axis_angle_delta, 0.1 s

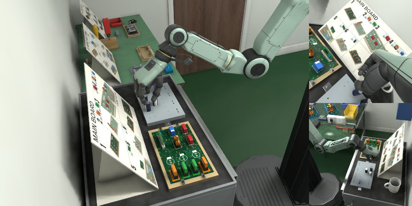R 683 105 86, 9 -2 -100, 87 50 7, 7, tips 20 38 147, 21 75 149, 8 53 88, -14 49 79. Camera 639 934 710, 2 -79 -61, -100 3 -8

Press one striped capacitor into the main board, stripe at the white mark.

position: 0.4 -1.6 0.0; rotation: -0.82 -0.39 0.42 6.0; gripper: 0.6; thumb: 0.0 -0.1 0.1; index: 0.0 0.1 0.1; ring: 0.0 0.0 0.0
